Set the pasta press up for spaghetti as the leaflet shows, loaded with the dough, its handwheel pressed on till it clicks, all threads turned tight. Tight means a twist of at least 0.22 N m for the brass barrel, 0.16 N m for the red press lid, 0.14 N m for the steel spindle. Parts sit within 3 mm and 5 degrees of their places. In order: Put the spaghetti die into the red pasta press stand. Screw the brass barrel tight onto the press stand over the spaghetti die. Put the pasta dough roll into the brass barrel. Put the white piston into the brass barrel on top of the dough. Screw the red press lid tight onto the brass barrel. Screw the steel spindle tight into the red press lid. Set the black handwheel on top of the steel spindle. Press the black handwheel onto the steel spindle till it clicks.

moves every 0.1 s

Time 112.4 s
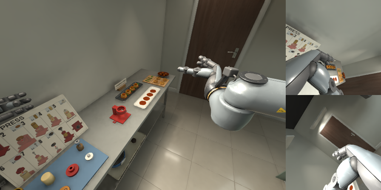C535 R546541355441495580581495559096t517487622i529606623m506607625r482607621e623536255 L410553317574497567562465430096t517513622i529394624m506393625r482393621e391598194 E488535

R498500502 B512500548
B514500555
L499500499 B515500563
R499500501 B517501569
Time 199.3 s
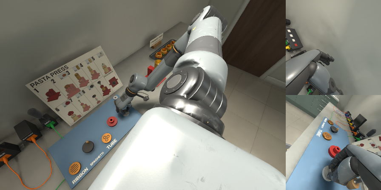C555 R475660330500600500414500448007t516534624i524558626m506558624r487541560e552547350 L373546232507497600593464493096t517513622i529394623m506393625r482393621e445591131 E444555

Rr500501497
Rm500497498
hold
Rt502510497r500501498
R500499500
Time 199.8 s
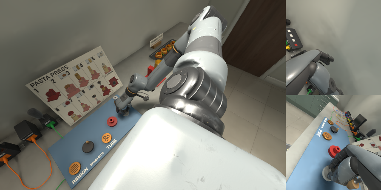C555 R475660330500600499414500448007t517534624i524558626m506558624r487542557e552547350 L373546232507497600593464493096t517513622i529394624m506393625r482393621e445591131 E444555

R501491500
R502481501500499500500
R506473507500496500500
R510469515500493500500
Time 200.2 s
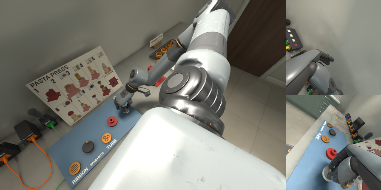C555 R476652331500600500416500446007t517534624i524558626m506558624r486542556e554541348 L373546232507497600593464493096t517513622i529394623m506393625r482393621e445591131 E444555

R516467523500491500500t502511497i499492497m500496499r500501500
R521467530500490500500
R524468534500489500500
R525470536500490500500
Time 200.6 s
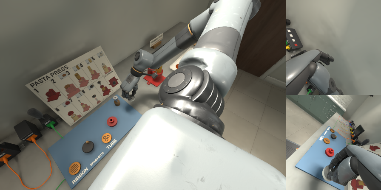C555 R486636345500600500426500433007t517534624i524558625m506558624r486543556e561531343 L373546232507497600593464493096t517513622i529394623m506393625r482393621e445591131 E444555

R525472538500491500500
R526474538500491499500
R526476539500491499500
R526477539499491499500
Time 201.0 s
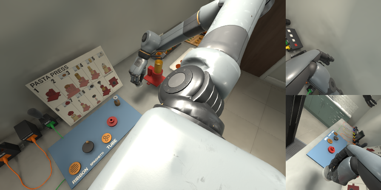C555 R497625362500600500436500423007t517534624i524558625m506558624r486543556e564527339 L373546232507497600593464493096t517513622i529394623m506393625r482393621e445591131 E444555

R525478540500492500500
R526480540500492500500
R526481541500493499500
R526482541500493499500
